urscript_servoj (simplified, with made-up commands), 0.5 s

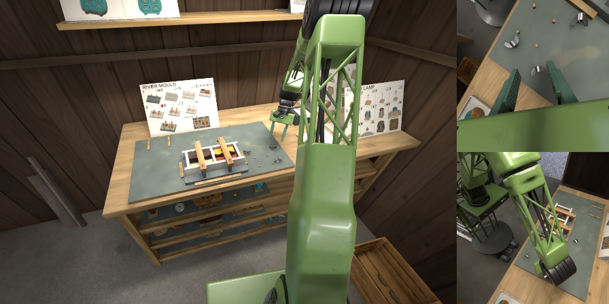R joints 17 40 102 9 63 11, 735 -176 936, -36 25 -90, 55 83 1, 50. Torso joints 606. Base. Camera 24 181 1534, 73 -11 -67, -15 -99 0
servoj([0.3010, 0.6923, 1.7831, 0.1485, 1.1042, 0.1880])
rq_move(132)
set_torso([0.606])
set_base([0.000, 0.000, 0.0000])

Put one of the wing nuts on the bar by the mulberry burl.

servoj([0.3056, 0.7542, 1.7471, 0.1756, 1.1467, 0.2100])
set_base([0.000, 0.000, 0.0001])
